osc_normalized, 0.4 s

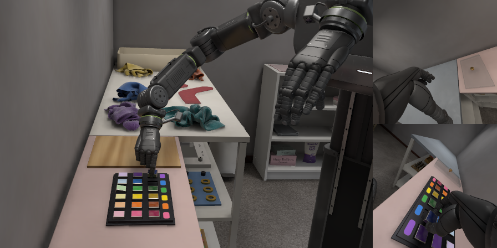R 368 -364 42, -1 0 -100, 67 74 -1, 12, tips 13 23 104, 13 57 105, 5 37 53, -9 35 47, -18 35 43. L 465 122 360, 0 0 -100, -100 0 0, 81, tips 13 10 103, 18 -89 104, 3 -90 105, -11 -90 102, -24 -88 86. Base. Camera 967 425 519, -64 -70 -32, -75 66 5

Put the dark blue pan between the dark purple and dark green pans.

[0.022, 0.038, -0.072, -0.001, -0.007, 0.107, 1.00, 0.000, 0.000, 0.000, 0.000, 0.000, 0.000, 0.000, 0.000, 0.000, 0.000, 0.000, 0.000, 0.000, 0.000, 0.000, 0.000, 0.000, 0.000, 0.000, 0.000, 0.000, -1.00, 0.000, 0.000, 0.000, 0.000, 0.000, 0.000, 0.000, 0.000, 0.000, 0.000, 0.000, 0.000, 0.000, 0.000, 0.000, 0.000, 0.000, 0.000]
